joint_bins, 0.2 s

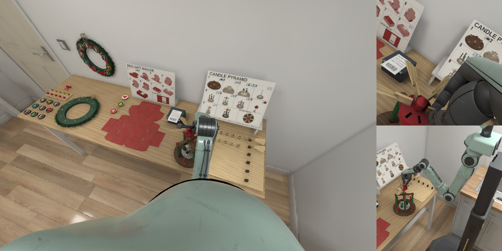R joints -9 7 130 4 -97 8, 548 123 283, 3 15 -99, 99 10 4, 0, tips 20 46 148, 22 64 150, 8 54 76, -13 52 67. Torso joints 784. Base. Camera 100 22 936, 57 18 -80, 30 -95 0

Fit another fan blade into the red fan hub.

139 132 122 153 128 103 0 128 128 128 128 128 128 128 128 128 128 128 128 128 128 128 128
